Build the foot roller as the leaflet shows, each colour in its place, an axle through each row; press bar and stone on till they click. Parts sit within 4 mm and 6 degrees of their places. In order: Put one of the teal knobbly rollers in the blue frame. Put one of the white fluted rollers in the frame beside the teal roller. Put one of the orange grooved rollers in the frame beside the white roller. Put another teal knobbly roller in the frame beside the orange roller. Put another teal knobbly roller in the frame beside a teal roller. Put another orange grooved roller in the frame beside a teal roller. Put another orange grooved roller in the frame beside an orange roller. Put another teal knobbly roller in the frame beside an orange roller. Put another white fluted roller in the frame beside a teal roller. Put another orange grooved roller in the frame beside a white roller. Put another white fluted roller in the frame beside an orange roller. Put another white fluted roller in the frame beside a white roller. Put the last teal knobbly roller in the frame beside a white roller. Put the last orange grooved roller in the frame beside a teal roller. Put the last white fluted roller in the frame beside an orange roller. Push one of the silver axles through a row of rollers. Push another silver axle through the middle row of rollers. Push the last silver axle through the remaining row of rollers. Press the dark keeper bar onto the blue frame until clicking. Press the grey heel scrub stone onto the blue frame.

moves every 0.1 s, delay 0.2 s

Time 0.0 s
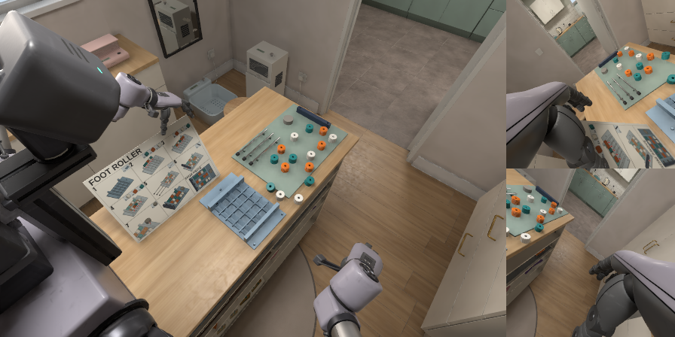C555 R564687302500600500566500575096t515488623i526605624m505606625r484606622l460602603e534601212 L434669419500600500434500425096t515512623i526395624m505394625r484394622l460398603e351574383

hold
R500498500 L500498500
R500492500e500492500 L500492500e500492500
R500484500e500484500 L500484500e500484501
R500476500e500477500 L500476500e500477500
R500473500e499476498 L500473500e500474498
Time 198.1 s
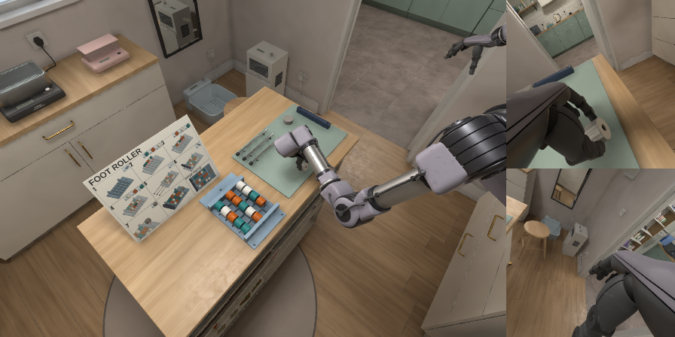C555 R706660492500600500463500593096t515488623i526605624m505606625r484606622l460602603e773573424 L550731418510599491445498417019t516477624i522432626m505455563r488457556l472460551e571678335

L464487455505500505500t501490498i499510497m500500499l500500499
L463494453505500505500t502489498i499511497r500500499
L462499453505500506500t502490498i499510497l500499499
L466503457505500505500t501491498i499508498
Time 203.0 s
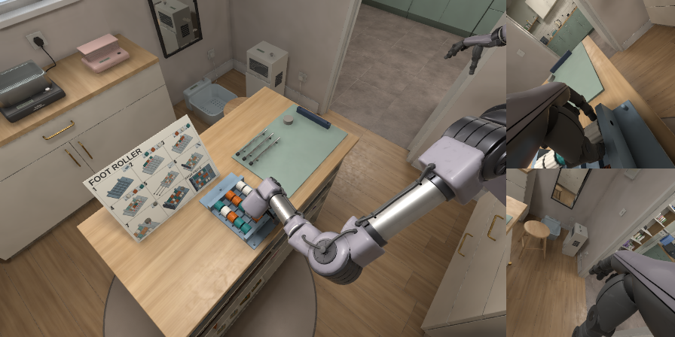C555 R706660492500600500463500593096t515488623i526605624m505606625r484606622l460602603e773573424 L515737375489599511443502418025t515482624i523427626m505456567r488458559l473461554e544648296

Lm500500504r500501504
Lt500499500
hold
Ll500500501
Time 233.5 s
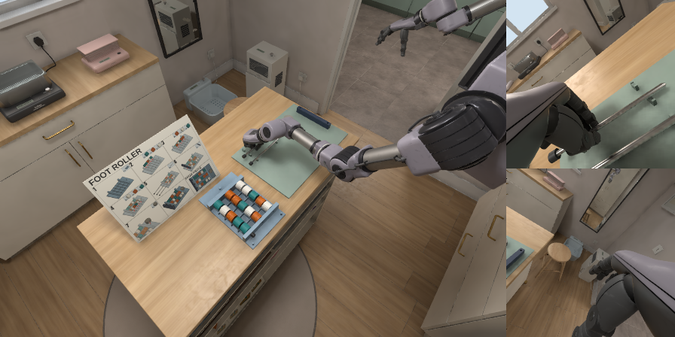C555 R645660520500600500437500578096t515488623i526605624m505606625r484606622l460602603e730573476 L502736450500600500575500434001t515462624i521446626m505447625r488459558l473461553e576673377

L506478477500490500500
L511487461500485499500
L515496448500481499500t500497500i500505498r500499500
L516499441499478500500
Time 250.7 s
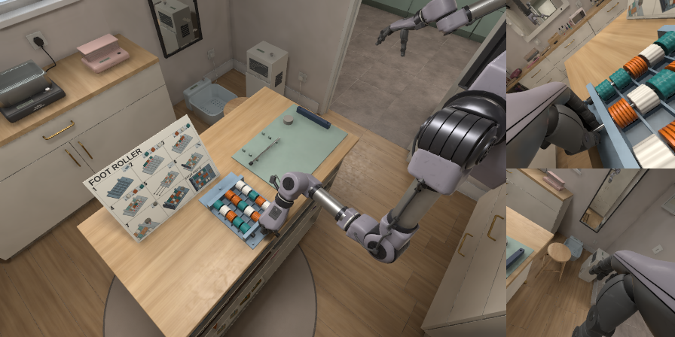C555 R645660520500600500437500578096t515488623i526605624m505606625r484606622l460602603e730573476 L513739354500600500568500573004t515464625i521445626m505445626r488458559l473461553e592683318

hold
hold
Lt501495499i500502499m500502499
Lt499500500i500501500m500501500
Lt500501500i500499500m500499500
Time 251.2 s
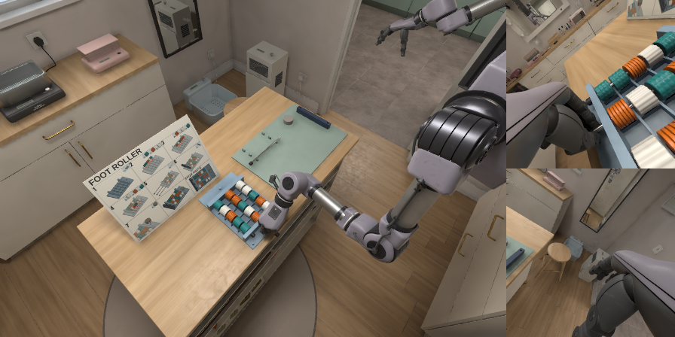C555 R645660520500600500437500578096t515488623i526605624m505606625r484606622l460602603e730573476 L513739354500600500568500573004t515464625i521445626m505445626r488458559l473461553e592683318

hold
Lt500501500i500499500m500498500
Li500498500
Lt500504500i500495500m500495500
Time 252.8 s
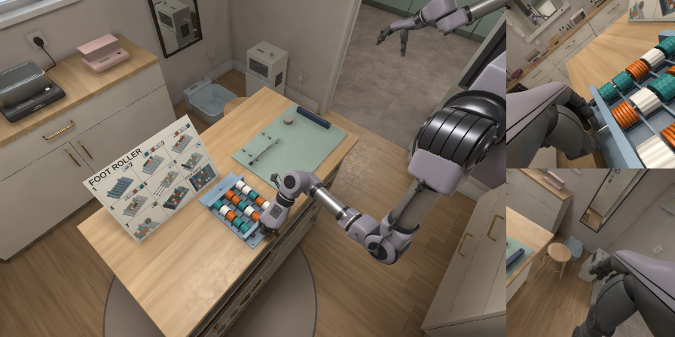C555 R645660520500600500437500578096t515488623i526605624m505606625r484606622l460602603e730573476 L516734352500600500568500573016t515469624i522438625m505438625r489460566l473462559e593682316

L533502481
L525507485
L516514491
L507515496
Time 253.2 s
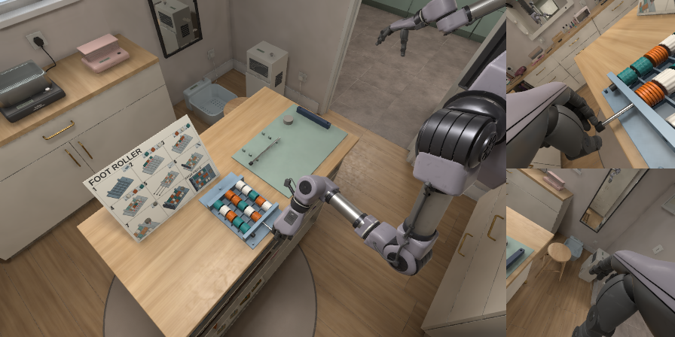C555 R645660520500600500437500578096t515488623i526605624m505606625r484606622l460602603e730573476 L528735345500600500568500574016t515469624i522438625m505438625r489460566l473462559e605680308

hold
hold
hold
hold
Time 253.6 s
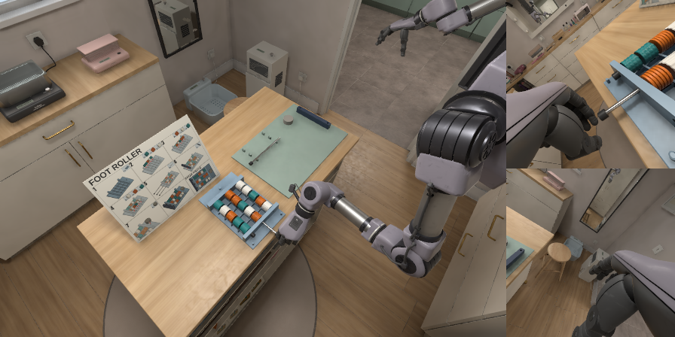C555 R645660520500600500437500578096t515488623i526605624m505606625r484606622l460602603e730573476 L530738344500600500568500574016t515469624i522438625m505438625r489460566l473462559e607680308

L497501502
L494501505
L492500506
L492500507
L490500509
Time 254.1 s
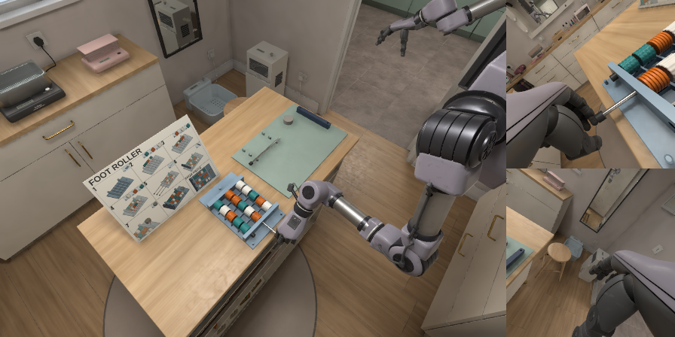C555 R645660520500600500437500578096t515488623i526605624m505606625r484606622l460602603e730573476 L527739346500600500567500574016t515469624i522438625m505438625r489460566l473462559e605680309

L488500512
L486500513
L485500513
L486500512
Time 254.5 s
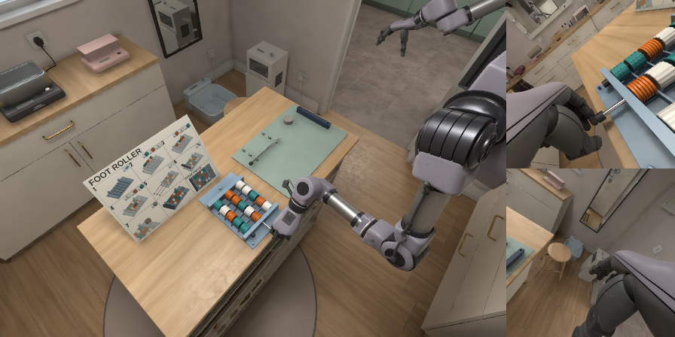C555 R645660520500600500437500578096t515488623i526605624m505606625r484606622l460602603e730573476 L523739350500600500567500574016t515469624i522438625m505438625r489460566l473462559e601682314

L488499512
L491500509
L493500507
L493500506
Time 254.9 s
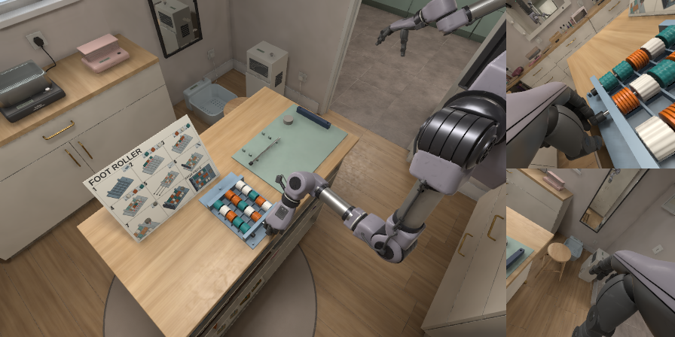C555 R645660520500600500437500578096t515488623i526605624m505606625r484606622l460602603e730573476 L518739355500600500567500574016t515469624i522438625m505438625r489460566l473462559e596683319

L494500505
hold
hold
Li500499500
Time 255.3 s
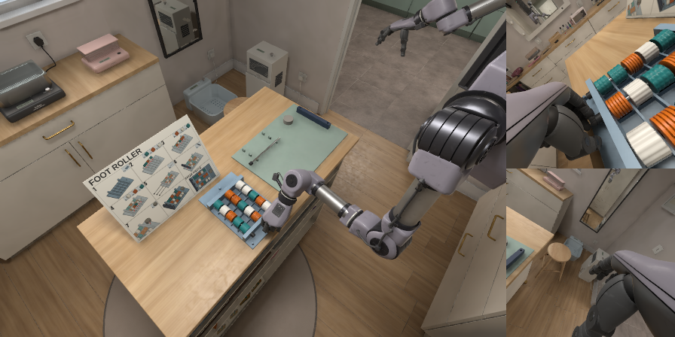C555 R645660520500600500437500578096t515488623i526605624m505606625r484606622l460602603e730573476 L516739356500600500567500574016t515469624i522438625m505438625r489460566l473462559e594684321

hold
hold
hold
hold
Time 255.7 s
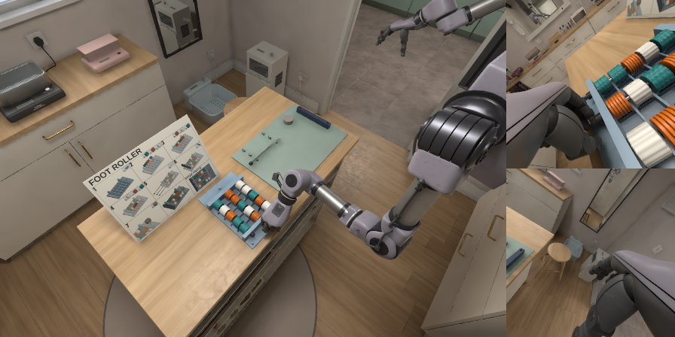C555 R645660520500600500437500578096t515488623i526605624m505606625r484606622l460602603e730573476 L516739356500600500567500574016t515469624i522438625m505438625r489460566l473462559e595684321

hold
hold
Li500499500
hold
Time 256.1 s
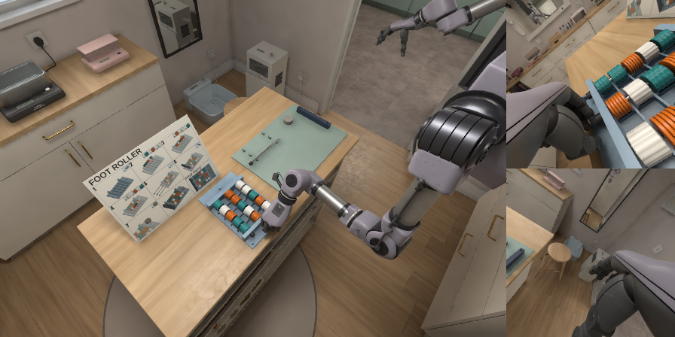C555 R645660520500600500437500578096t515488623i526605624m505606625r484606622l460602603e730573476 L516739356500600500567500574016t515469624i522438625m505438625r489460566l473462559e595684321

hold
hold
hold
hold
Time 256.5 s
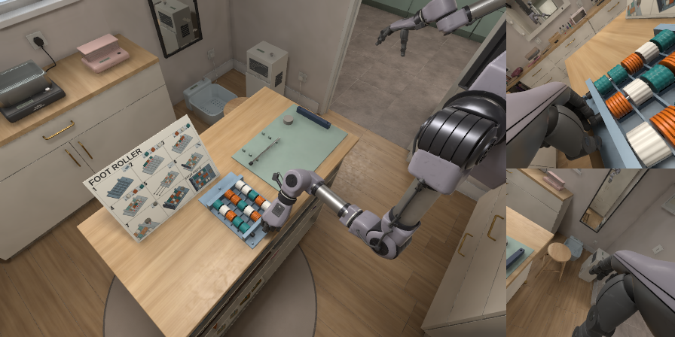C555 R645660520500600500437500578096t515488623i526605624m505606625r484606622l460602603e730573476 L516739356500600500567500574016t515469624i522438625m505438625r489460566l473462559e595684321

hold
Li500498501
hold
hold
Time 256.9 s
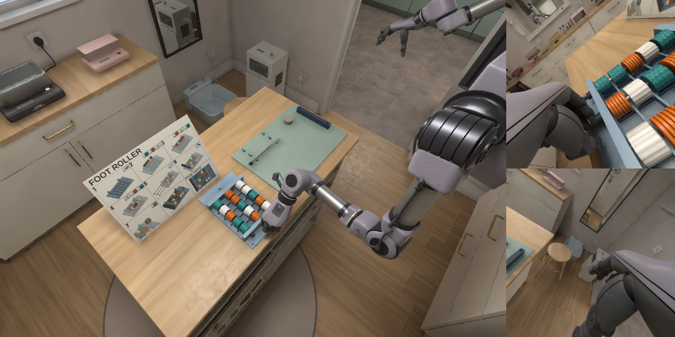C555 R645660520500600500437500578096t515488623i526605624m505606625r484606622l460602603e730573476 L516739356500600500567500574016t515469624i522438625m505438625r489460566l473462559e595684321

hold
Li500499500
hold
hold
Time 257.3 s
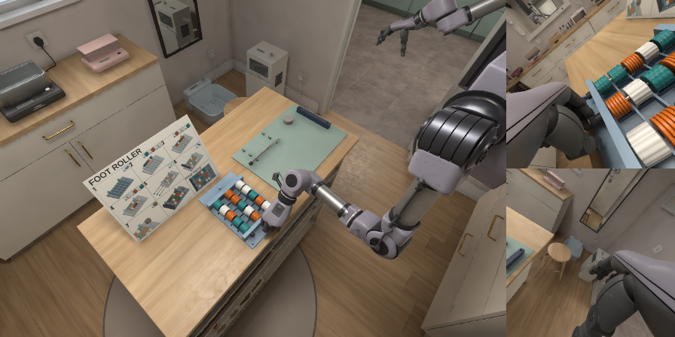C555 R645660520500600500437500578096t515488623i526605624m505606625r484606622l460602603e730573476 L516739356500600500567500574016t515469624i522437626m505438625r489460566l473462559e595684321

hold
hold
hold
hold
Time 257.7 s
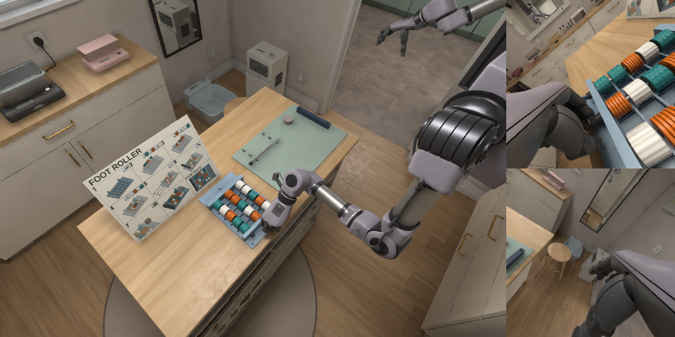C555 R645660520500600500437500578096t515488623i526605624m505606625r484606622l460602603e730573476 L516739356500600500567500574016t515469624i522437625m505438625r489460566l473462559e595684321

hold
hold
hold
hold
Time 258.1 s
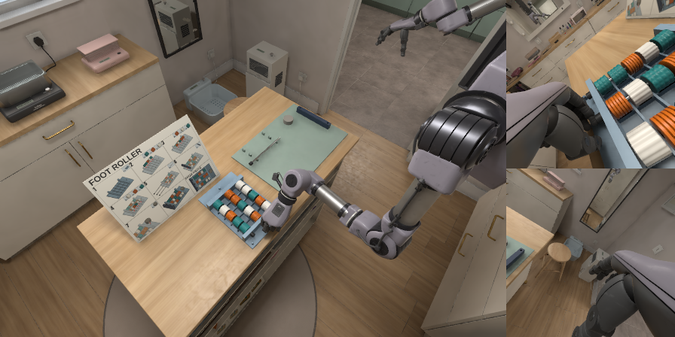C555 R645660520500600500437500578096t515488623i526605624m505606625r484606622l460602603e730573476 L516739356500600500567500574016t515469624i522437625m505438625r489460566l473462559e595684321

hold
hold
hold
Li500499500
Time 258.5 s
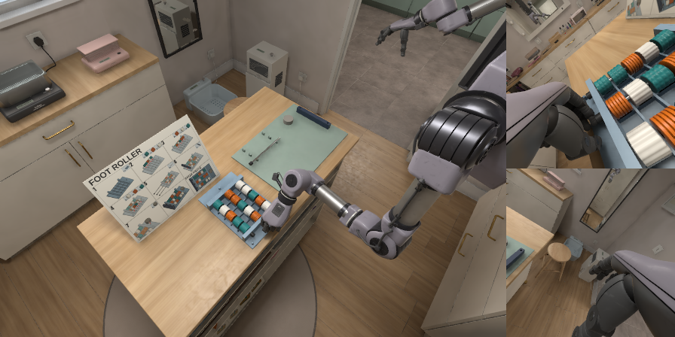C555 R645660520500600500437500578096t515488623i526605624m505606625r484606622l460602603e730573476 L516739356500600500567500574016t515469624i522437625m505438625r489460566l473462559e595684321

hold
L500498500t500501500i500498500m500498500
L501494499i500497500
L502488499
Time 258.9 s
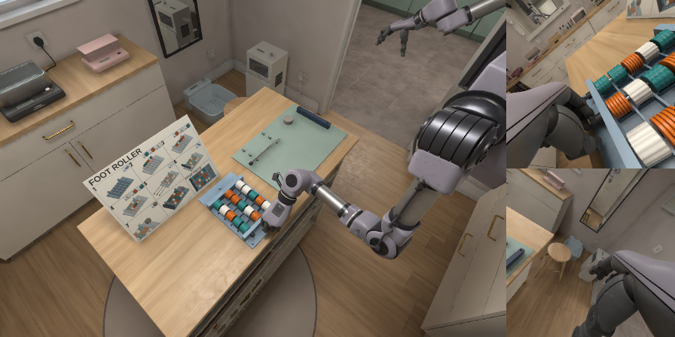C555 R645660520500600500437500578096t515488623i526605624m505606625r484606622l460602603e730573476 L516739356500600500567500574017t515469624i522437625m505438625r489460566l473462559e595684321

L502479504500503500500
L500474513500506499500i500501500
L498476530500514498500
L496482544500522498500
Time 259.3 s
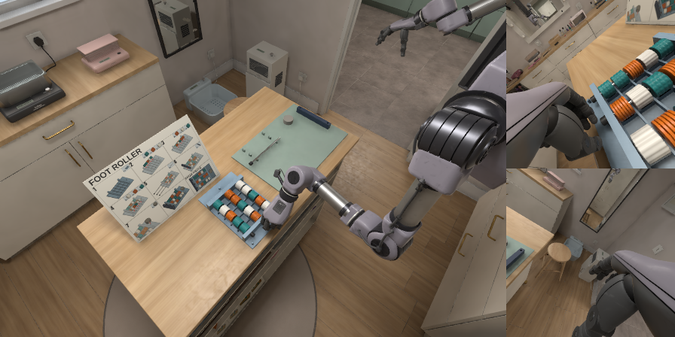C555 R645660520500600500437500578096t515488623i526605624m505606625r484606622l460602603e730573476 L517731358500600500571500571019t514470624i522435625m505436625r489460566l473462559e595684321

L496490554500528497500
L495496556500530497500
L495499558500530497500
L496500559500531497500
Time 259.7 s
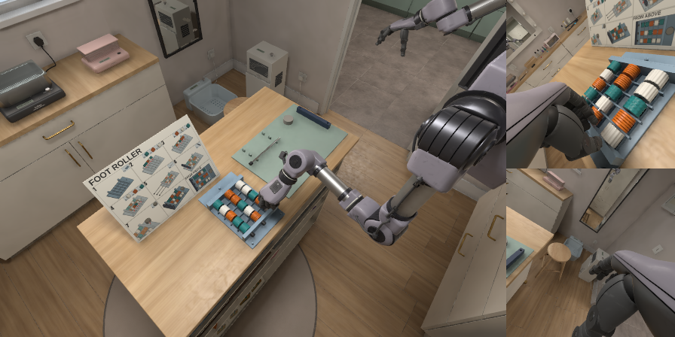C555 R645660520500600500437500578096t515488623i526605624m505606625r484606622l460602603e730573476 L515726378504600499591497542019t515470624i522436625m505436625r489460566l473462559e596685335

L495500559501531497500
L495500559501531497500
L495500558501530497500
L496501558501530497500
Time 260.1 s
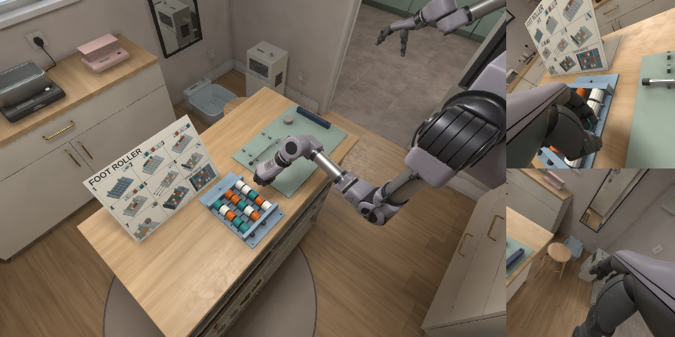C555 R645660520500600500437500578096t515488623i526605624m505606625r484606622l460602603e730573476 L513726406508600495599492494019t515470624i522436625m505436625r489460566l473462559e594684350

L495502557501529497500
L496503556501529497500
L496506551501527497500
L497510544501523497500
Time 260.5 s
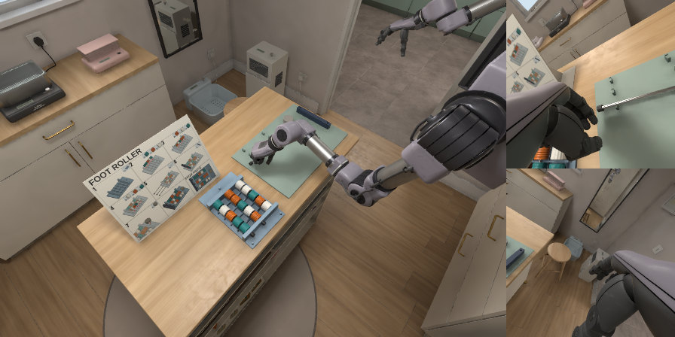C555 R645660520500600500437500578096t515488623i526605624m505606625r484606622l460602603e730573476 L511726426509599492590488458019t515470624i522436625m505436625r489460566l473462559e587681364

L497513536501517498500
L498513529501512498500
L499509516501506499500
hold
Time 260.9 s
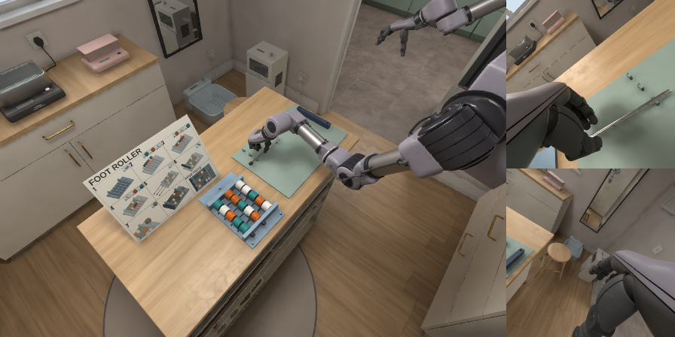C555 R645660520500600500437500578096t515488623i526605624m505606625r484606622l460602603e730573476 L510731442510599490575485436019t515470624i522436625m505436625r489460566l473462559e580675374

hold
hold
L500507500
L501515499
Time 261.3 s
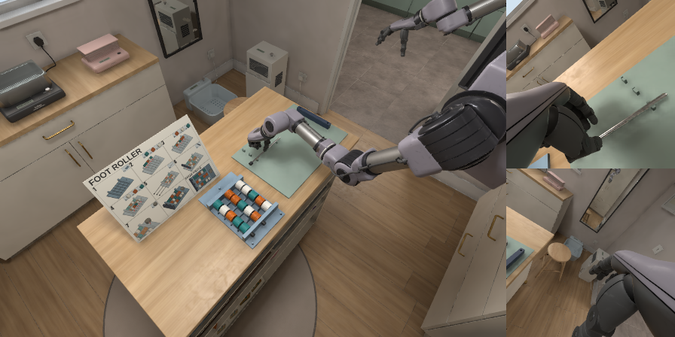C555 R645660520500600500437500578096t515488623i526605624m505606625r484606622l460602603e730573476 L510731444510599491574486434019t515470624i522436625m505436625r489460566l473462559e579675375

L501518499
L500515499501500500500
L500513499
L500511499
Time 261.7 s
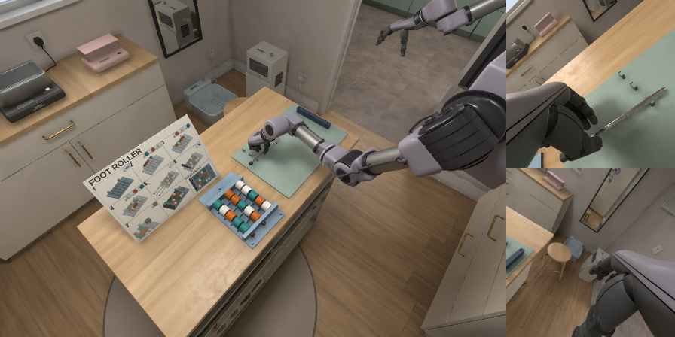C555 R645660520500600500437500578096t515488623i526605624m505606625r484606622l460602603e730573476 L510738443511599491574486434019t515470624i522436625m505436625r489460566l473462559e579675375

L500507500
hold
L500500500
hold
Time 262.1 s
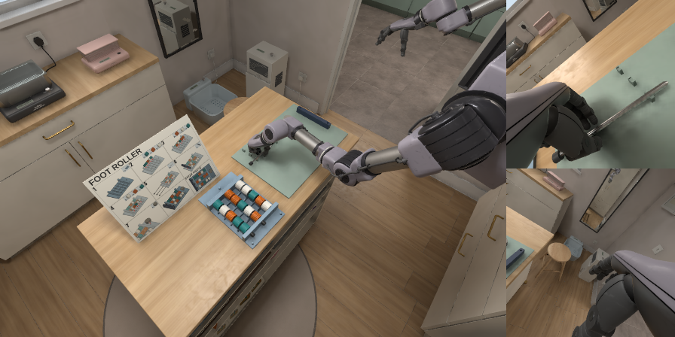C555 R645660520500600500437500578096t515488623i526605624m505606625r484606622l460602603e730573476 L510741443510599491574486434019t515470624i522436625m505436625r489460566l473462559e578675375

Lt500498500i500501500m500501500
Lt500495500i500505500m500505500
hold
Lt500495500i500505500m500505500
Lt500495500i500505500m500505500
Lt501500500i500505500m500505500
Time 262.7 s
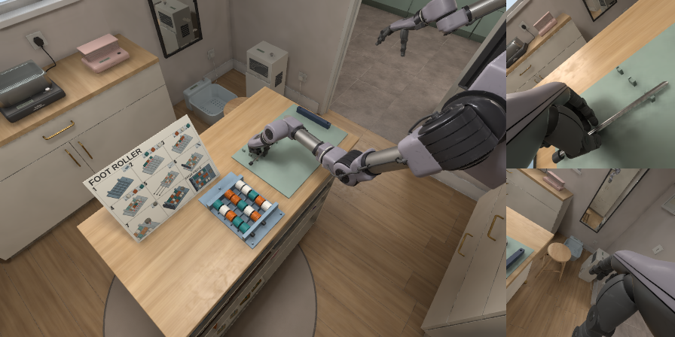C555 R645660520500600500437500578096t515488623i526605624m505606625r484606622l460602603e730573476 L510741443510599491574486434010t515466624i522440625m505440625r489460566l473462559e578675375

Li500505500m500505500
Li499505500m500501500
Lt500493498i500501499m500501499
Lt500489497i500501498m500501498r500500497l500500498
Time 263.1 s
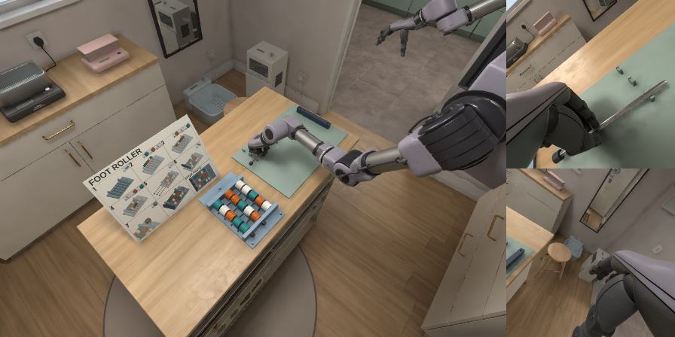C555 R645660520500600500437500578096t515488623i526605624m505606625r484606622l460602603e730573476 L510741443510599491574486434006t515466625i521445626m505446626r489460566l473462559e578675375

Li500501499m500502499
L500500500t501492498i500503499m500503499r500500497l500500497
Lm500504499r500500497
Lt501493498l500500498
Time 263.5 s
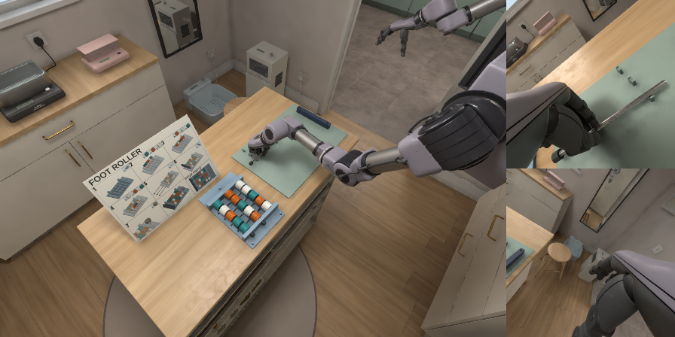C555 R645660520500600500437500578096t515488623i526605624m505606625r484606622l460602603e730573476 L510741443511599491574486434004t514463624i521445625m505445625r489460563l473462557e578675375

Lr500500497l500500498
hold
L500498500
L500495500r500499499l500499499
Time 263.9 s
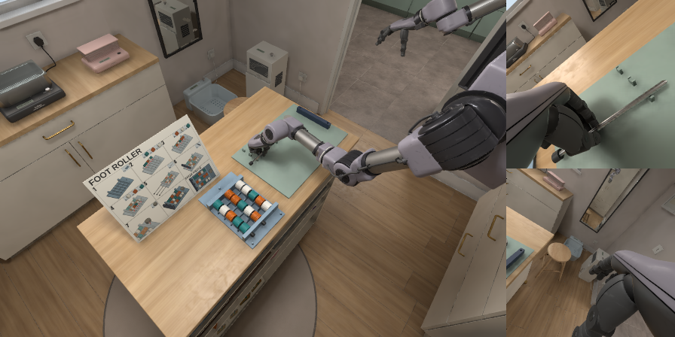C555 R645660520500600500437500578096t515488623i526605624m505606625r484606622l460602603e730573476 L510741443510599491574486434003t515463624i521445625m505445625r489460560l473462555e578675375

L500490500
L500485500
L500477498500499500500
L502472493500496500500
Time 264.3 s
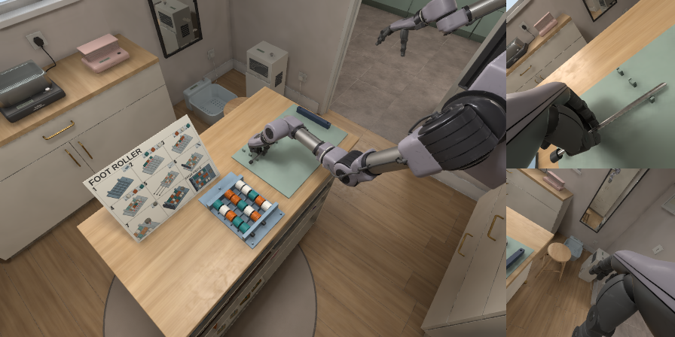C555 R645660520500600500437500578096t515488623i526605624m505606625r484606622l460602603e730573476 L510738443510599491574487434003t515463624i521445625m505445625r488459559l473461554e579675374

L508477479500489500500
L514487463499483499500
L518495450499478499500
L519498444500475500500
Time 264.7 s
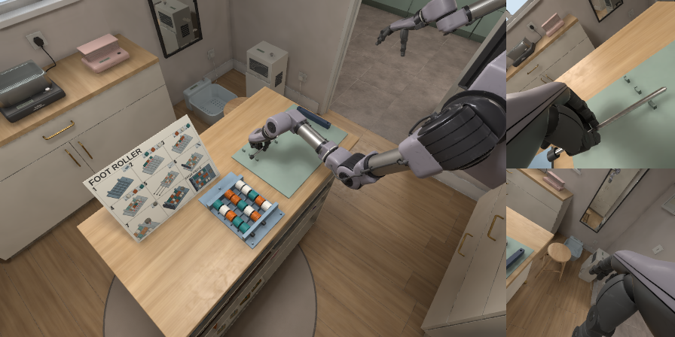C555 R645660520500600500437500578096t515488623i526605624m505606625r484606622l460602603e730573476 L512728437511599493581487442003t515463624i521445625m505446625r488459558l473461553e586679369

L522501440500473500500
L522502439499473499500
L521501440499474499500
L521500439499473500500
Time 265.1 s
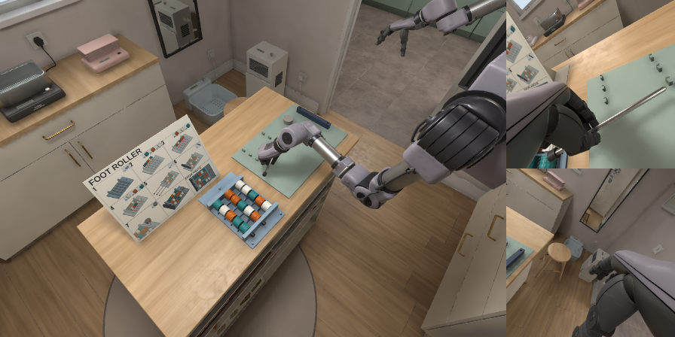C555 R645660520500600500437500578096t515488623i526605624m505606625r484606622l460602603e730573476 L522727411513599498597486479003t515463624i521445625m505446625r488459558l473461553e599684353

L522501440499473500500
L522501439499473499500
L522501439499474499500
L522500439499473500500
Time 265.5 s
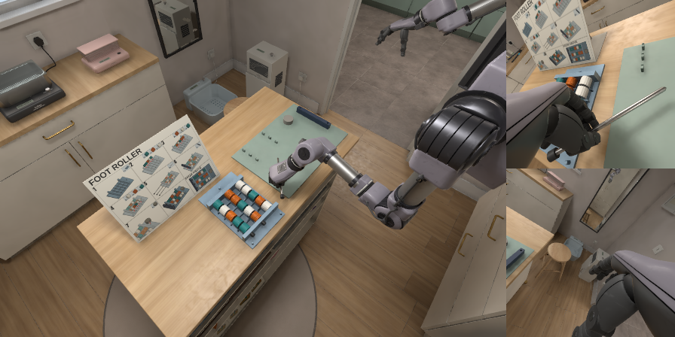C555 R645660520500600500437500578096t515488623i526605624m505606625r484606622l460602603e730573476 L529727390513599502598486511003t515463624i521445625m505446625r488459558l473461553e610684337

L522500439499473500500
L521501441499474500500
L520501443499475499500
L518503451499478499500
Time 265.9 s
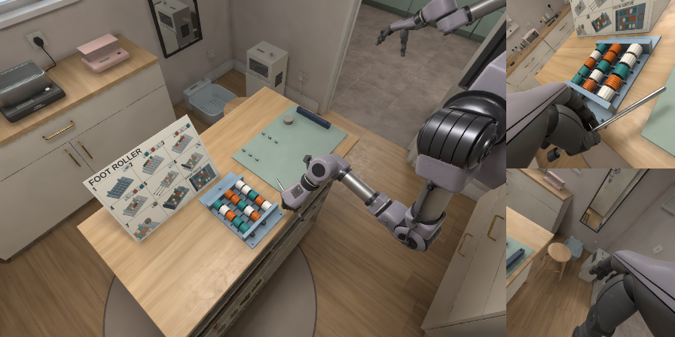C555 R645659520500600500437500578096t515488623i526605624m505606625r484606622l460602603e730573476 L538727365512599507587486547003t515463624i521445625m505446625r488459558l473461553e618681318

L514511462499482500500
L509521474499487500500
L504527488500493500500
L501526495
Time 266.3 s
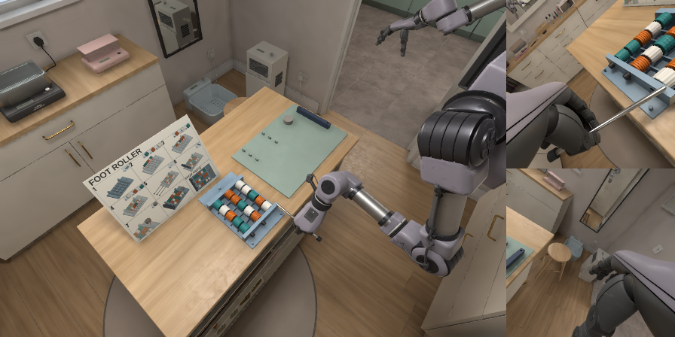C555 R645660520500600500437500578096t515488623i526605624m505606625r484606622l460602603e730573476 L545730347510599510570486570003t515463624i521445625m505446625r488459558l473461553e620676305

L501517500
hold
hold
Lt500494498i500504498m500503498r500499499l500499499
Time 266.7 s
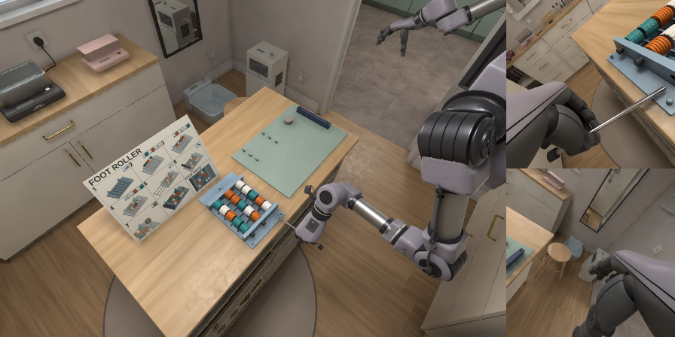C555 R645660520500600500437500578096t515488623i526605624m505606625r484606622l460602603e730573476 L546739345509599510567486573003t515463624i521445625m505446625r488459558l473461553e620676305

L500500500
L500500500501500501500
L499500501503499503500
L499500501504499504500
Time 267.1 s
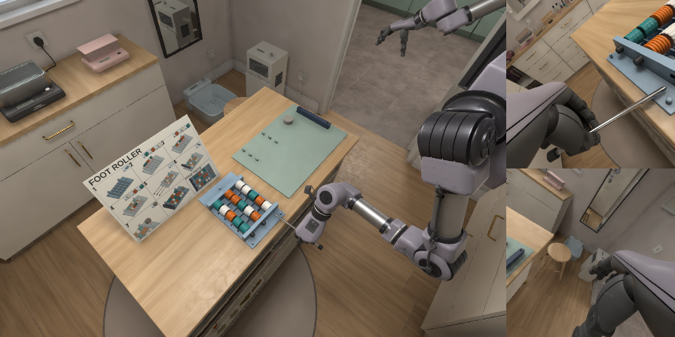C555 R645660520500600500437500578096t515488623i526605624m505606625r484606622l460602603e730573476 L546739345509599510567486573003t514463624i521445625m505446625r488458558l472460553e620676305

L498501501504499505500
L498501501504500505500t501499500m500499500r500500501
L499501501504500504500t501500501i500502500m500499501l500501501
L500500501r500500502
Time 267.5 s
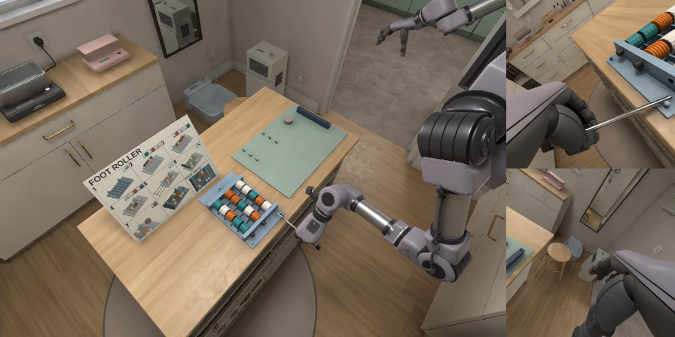C555 R645660520500600500437500578096t515488623i526605624m505606625r484606622l460602603e730573476 L545739346503599515567486573000t514460623i521446624m505448623r488458558l472460553e622674303

L500500501501500501500l500501502
Lt500498499
Lt500497499i500503499r500501501
Lt500498500i500502500
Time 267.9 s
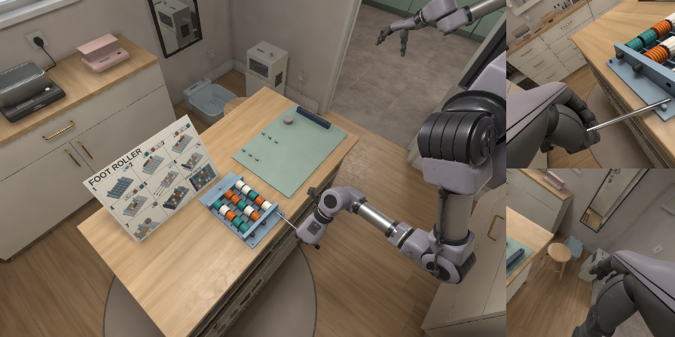C555 R645660520500600500437500578096t515488623i526605624m505606625r484606622l460602603e730573476 L545739346500598518568486572000t515461624i521446625m505447624r488458559l473462554e623674303

Lt501500500i500501500r500499500
Lt500501500i500499500r500499499
Lt500501500m500499500
Lt500501500i500499500m500498500
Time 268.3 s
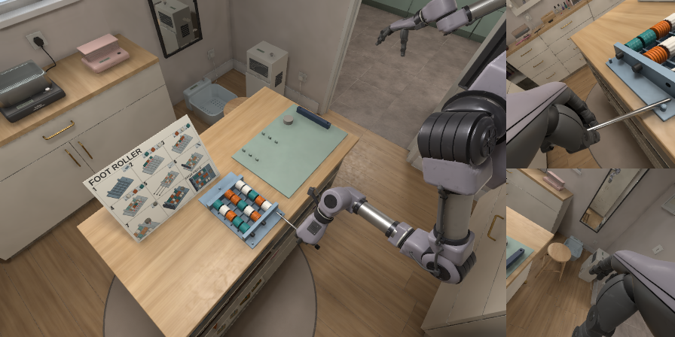C555 R645660520500600500437500578096t515488623i526605624m505606625r484606622l460602603e730573476 L545739346500598518568486572000t515461624i521446625m505447624r488458560l473462555e623674303

Lt500502500i500499500
Lt500504500i500497500m500496500
Lt500506500i501492499m500493500r500501502l500500501
Lt500506500i501492500m500492501r500501504l500501503
